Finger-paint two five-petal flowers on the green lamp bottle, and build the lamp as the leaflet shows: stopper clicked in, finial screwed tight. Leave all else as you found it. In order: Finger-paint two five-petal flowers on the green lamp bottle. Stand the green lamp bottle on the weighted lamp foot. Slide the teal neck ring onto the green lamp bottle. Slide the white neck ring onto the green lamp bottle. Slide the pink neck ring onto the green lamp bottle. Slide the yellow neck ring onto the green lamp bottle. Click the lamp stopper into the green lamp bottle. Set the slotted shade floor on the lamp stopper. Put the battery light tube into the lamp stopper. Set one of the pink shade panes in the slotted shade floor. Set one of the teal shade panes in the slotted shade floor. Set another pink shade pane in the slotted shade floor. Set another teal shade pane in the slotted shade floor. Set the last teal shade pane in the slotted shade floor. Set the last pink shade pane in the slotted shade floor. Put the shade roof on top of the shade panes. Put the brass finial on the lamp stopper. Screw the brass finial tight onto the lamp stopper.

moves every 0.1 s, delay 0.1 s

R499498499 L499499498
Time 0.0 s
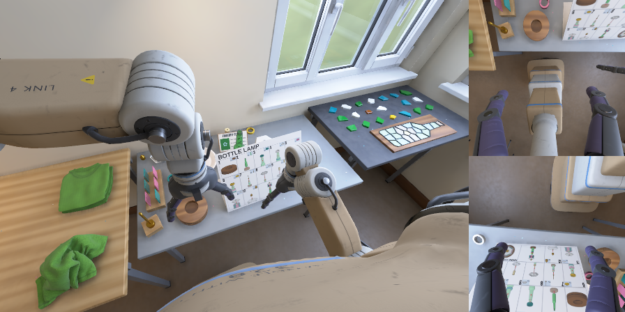C550 R543645323500600500407500463126t500426646i500574647e565608263 L481603297500600500593500537126t500575646i500426647e434521280 E479551

R498498500501499500500
R495496506503497500500
R488492517507493501500
R478487529512487501500
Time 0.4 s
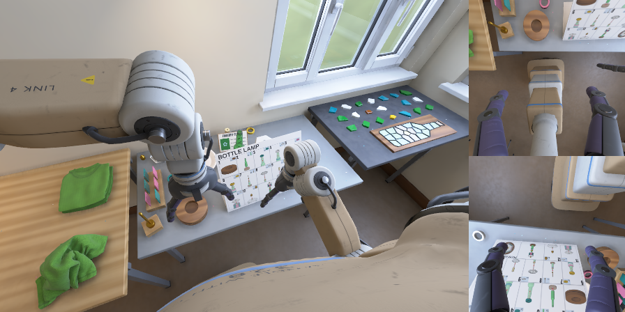C550 R542645326500600503409501460126t500426646i500574647e565608264 L481603297500600500593500537126t500575646i500426647e434521280 E479551

R468480539516482501500
R459472548521477501500
R448462555526472501500
R438450557530467500500
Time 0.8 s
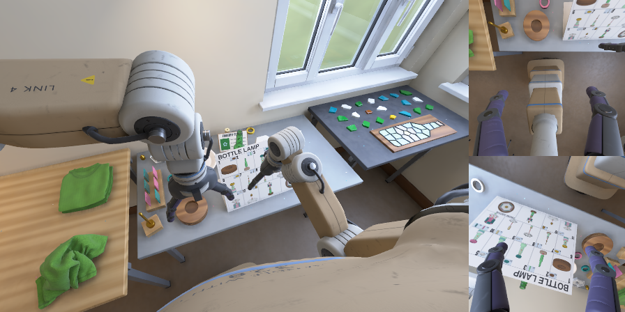C550 R523633348492594532428517433126t500426646i500574647e561606278 L481603297500600500593500537126t500575646i500426647e434521280 E479551

R429439553533463499500
R422431545536460497500
R414423535539456495500
R414422520540455493500
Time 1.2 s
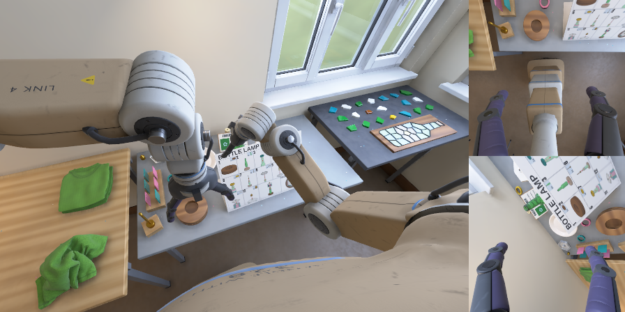C550 R490605369468570563474558423126t500426646i500574647e556597298 L482603297500600500593500537126t500575646i500426647e434521279 E479551

R414423506541452490500
R421432492541453486500
R430443481540453482500e494452541
R444457476537455479500e497446539
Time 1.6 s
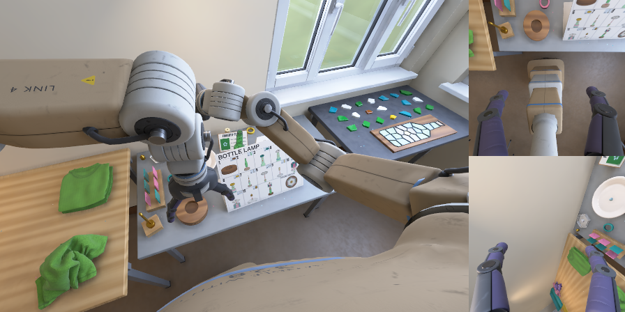C550 R459578369438544565524590463126t500426646i500574647e552584313 L482603297500600500593500537126t500575646i500426647e434521279 E479551

R461473476533458476500e500443534
R478486481530462474500e502440528
R495494489527466472500e503439522
R511499498522471471500e504440516
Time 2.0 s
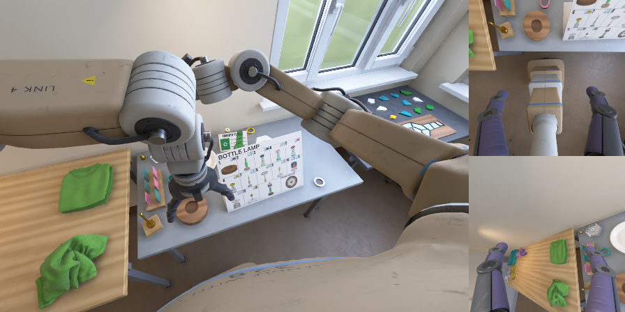C550 R444569360421544543559575531126t500426646i500574647e552561327 L482603297500600500593500537126t500575646i500426647e434521279 E479551

R524500505517476471500e507442511
R534497511513481473500e508443506
R540494515509486475500e508448501
R543491516506490478500e506455498
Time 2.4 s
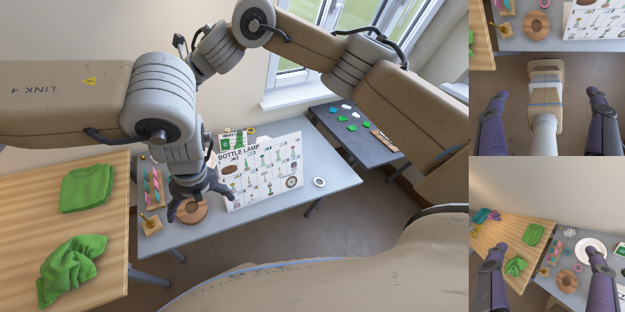C550 R455569364431565532565537566126t500426646i500574647e555536332 L482603297500600500593500537126t500575646i500426647e434521279 E479551

R542487514504493481500e504460496
R539485512502496484500e505465494
R533486509501498487500e501474494
R527487506501499490500e500481495
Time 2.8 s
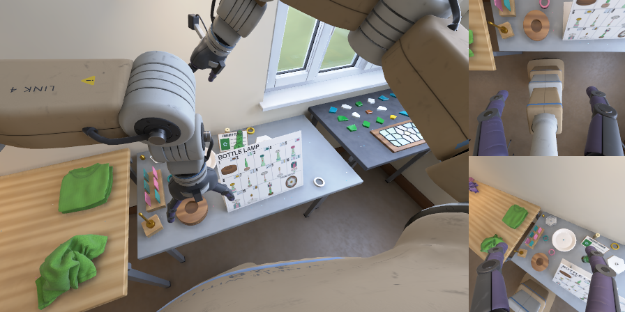C550 R475564371448580531566515574126t500426646i500574647e560517330 L482603297500600500593500537126t500575646i500426647e434521279 E479551

R519490503500500493500e502485495
R511494500
R504496499
R500498498500500499500
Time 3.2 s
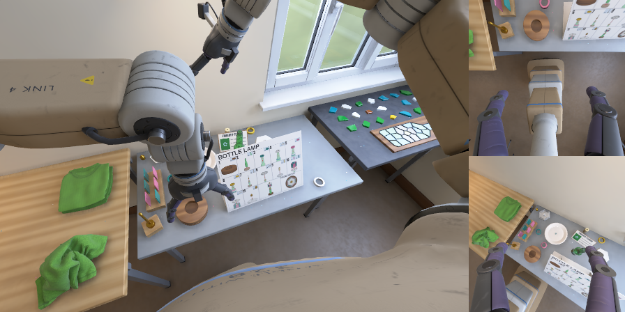C550 R481562373452583531566511574126t500426646i500574647e561512329 L482603297500600500593500537126t500575646i500426647e434521279 E479551

hold
hold
hold
hold
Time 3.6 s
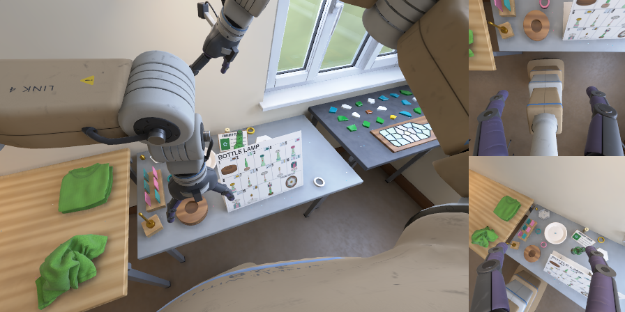C550 R481562373453583530566510574126t500426646i500574647e561512329 L482603297500600500593500537126t500575646i500426647e434521279 E479551

R500498497
R500497496
hold
R499498497
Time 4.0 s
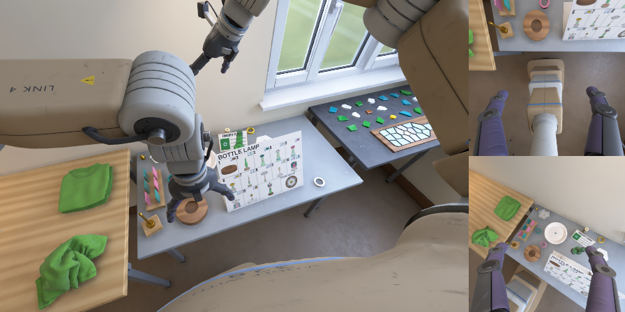C550 R481561372453583530566510574126t500426646i500574647e561512329 L482603297500600500593500537126t500575646i500426647e434521279 E479551

hold
hold
hold
B504497499
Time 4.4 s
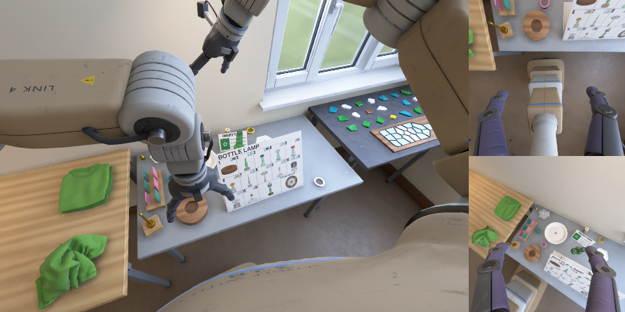C550 R481561372453583530566510574126t500426646i500574647e561512329 L482603297500600500593500537126t500575646i500426647e434521279 E479551

B511491498
B519484496
B526479495
L502499502 B531474494
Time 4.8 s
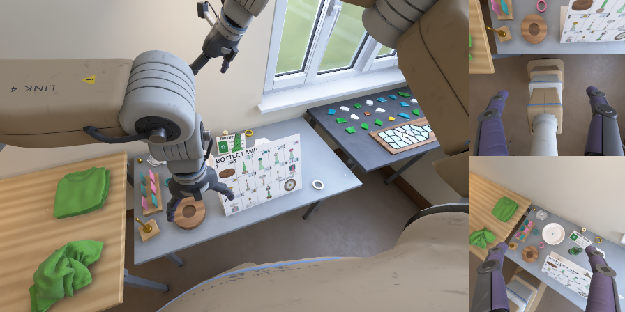C550 R480561373453583531566510574126t500426646i500574647e561512330 L481603298500600500593500537126t500575646i500426647e434521281 E479551

B534471493
B536470492
B536470492
B534473493
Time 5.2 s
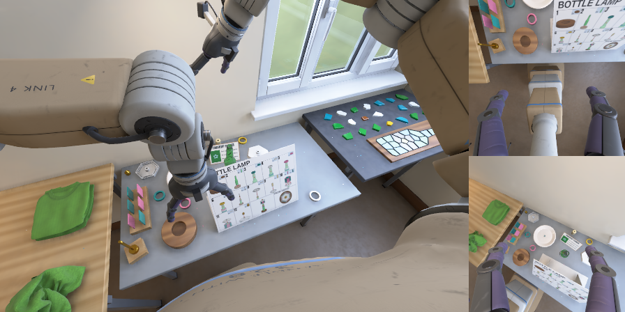C550 R481561372453583530566510574126t500426646i500574647e561512329 L482603297500600500593500537126t500575646i500426647e434521279 E479551

B530476494
B523481495
B516487497
B508493498
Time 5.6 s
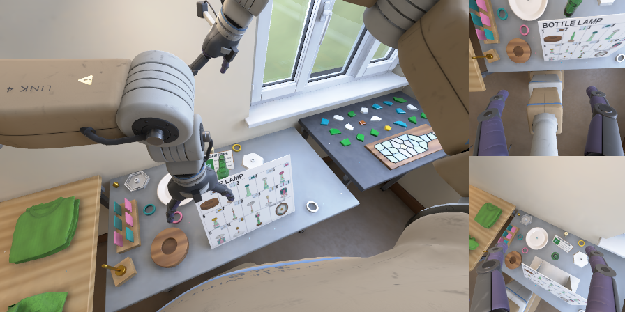C550 R480561371453583530566511574126t500426646i500574647e560512327 L481603296500600499593500537126t500575646i500426647e433521278 E479551

hold
hold
hold
hold
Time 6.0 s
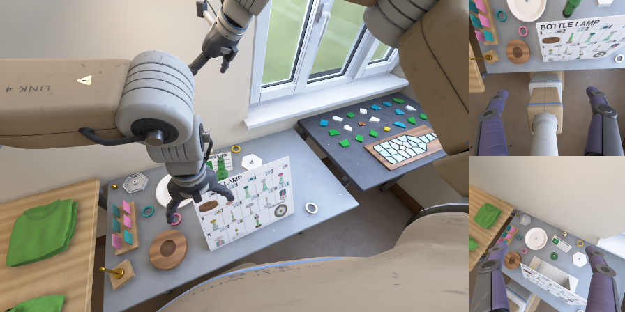C550 R480561372453583531566510574126t500426646i500574647e561512329 L482603297500600500593500537126t500575646i500426647e434521280 E479551

hold
hold
hold
hold
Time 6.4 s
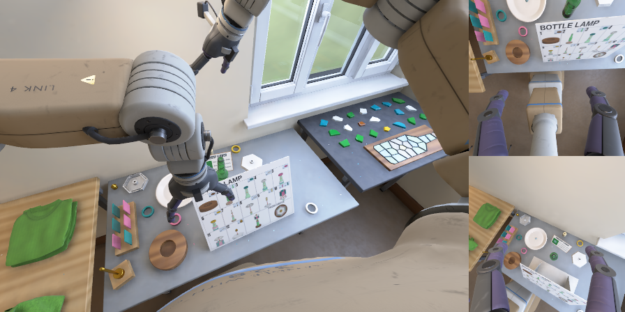C550 R481561372453583530566510574126t500426646i500574647e561512329 L482603297500600500593500537126t500575646i500426647e434521279 E479551

hold
hold
R500500498 L499500499
R500504498e498505500 L499504498e500505500
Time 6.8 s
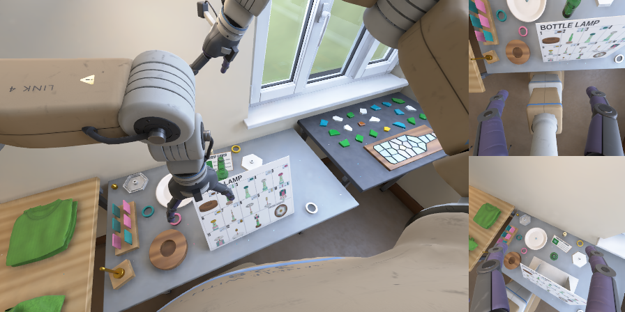C550 R481561372453583530566510574126t500426646i500574647e561512329 L482603297500600500593500537126t500575646i500426647e434521279 E479551

R500508498e497510500 L500508498e500510500
R499511498e497514500 L500512498e500514500
R499515498e497517500 L499515498e500517500
R499520498e498521500 L499520498e500521500
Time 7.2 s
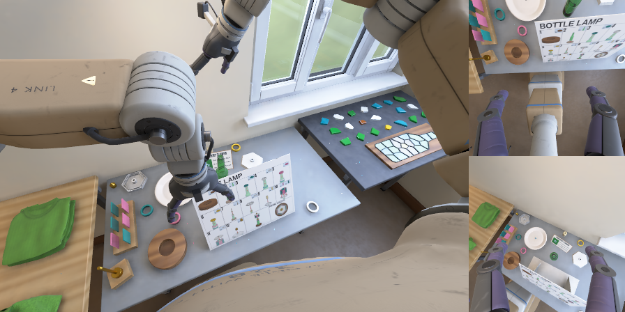C550 R481562372453583530566510574126t500426646i500574647e561512329 L482603297500600500593500537126t500575646i500426647e434521279 E479551

R500523498e499524501 L499523498e500524501
R500523498e499523501 L499523498e500524501
R499522498e499522501 L499522499e500523501
R499519497e498520500 L499519499e500520500
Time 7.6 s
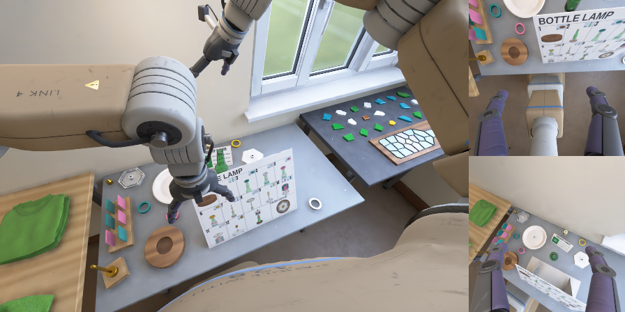C550 R481563372453583530566510574126t500426646i500574647e561513329 L482605297500600500593500537126t500575646i500426647e434522279 E479551

R499519497e498521500 L499519498e500520500
R500520498e498523500 L499521498e500522500
R500520498e498523501 L500521498e500523501
R500517498e498520500 L500517498e500520501
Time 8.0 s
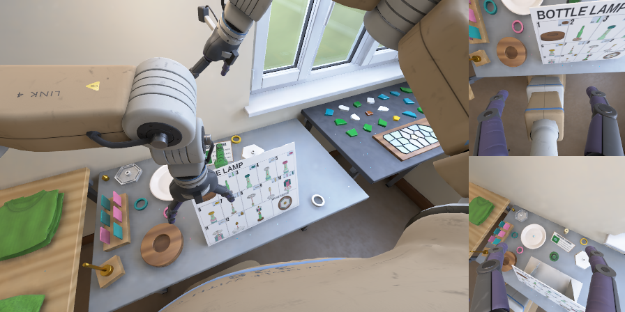C550 R481563372453583530566510574126t500426646i500574647e562513329 L482605297500600500593500537126t500575646i500426647e434522279 E479551

R499518498e497520500 L499518498e500520500
R499521498e497522500 L499521498e499522501
R499522498e498524501 L499522498e500524501
R500520498e498522501 L499520499e500522501
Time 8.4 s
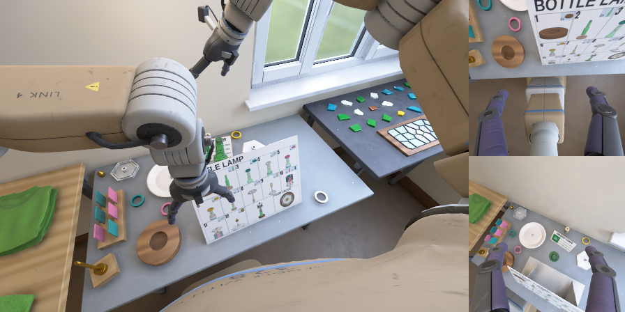C550 R481563371453583530566510574126t500426646i500574647e562511329 L482605296500600500593500537126t500575646i500426647e434521279 E479551

R500518498e498521501 L500518499e500520501
R500518498e498520501 L500518498e500520501
R499517498e498519501 L499517498e499520501
R499516498e497518500 L499516498e499518501
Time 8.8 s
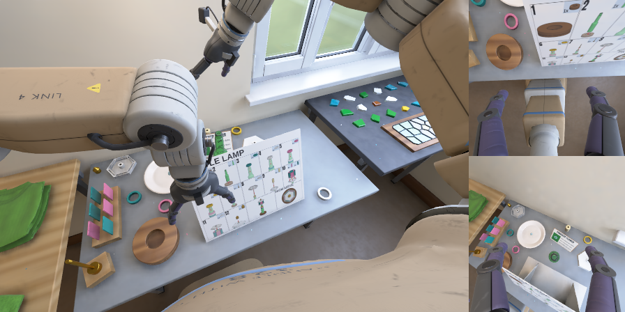C550 R481564371453583530566510574126t500426646i500574647e562512329 L482605296500600500593500537126t500575646i500426647e434521279 E479551

R499517498e498520500 L499517498e500519501
R500519498e498522501 L500520498e500522501
R500521498e498523501 L500521499e500523501
R500521498e498523501 L500521499e499523501
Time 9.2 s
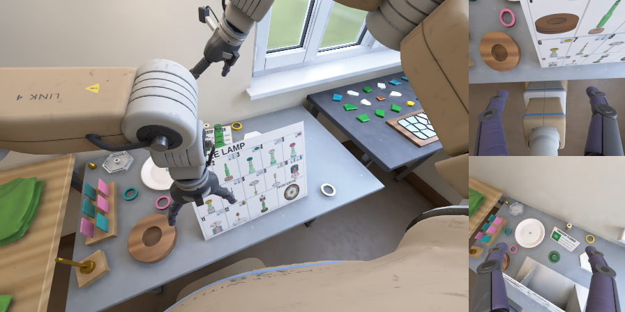C550 R481563371453583530566510574126t500426646i500574647e562512329 L482604295500600500593500537126t500575646i500426647e435522279 E479551

R499521498e498523501 L499521498e499523501
R499522498e498524502 L499522498e499524502
R499519498e498522502 L499519499e499522501
R500518498e498521501 L500519499e500521501
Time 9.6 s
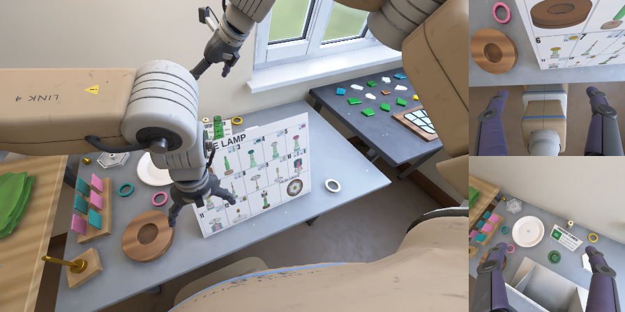C550 R481563370453583530566510574126t500426646i500574647e563513329 L482605295500600500593500537126t500575646i500426647e435522279 E479551

R500519498e498522501 L500519498e499522501
R500519498e498523501 L499519498e499523502
R500515499e497521501 L499516499e499520501
R500511499e498515501 L499512499e500515501
